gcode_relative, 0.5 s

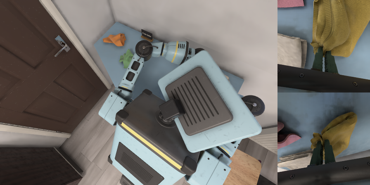R 426 32 901, 48 7 -88, 0 100 8, 6. L 547 34 902, 0 -1 -100, 1 100 -1, 7. Base. Camera 7 -20 1746, 25 30 -92, 58 -81 -10

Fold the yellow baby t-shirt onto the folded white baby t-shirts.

T1 G91 G1 X0.4 Y-0.8 Z3.8 A0.4 B-0.2 C0.0 S4.1
T2 G91 G1 X0.2 Y-0.1 Z3.5 A0.0 B0.0 C0.0 S4.5
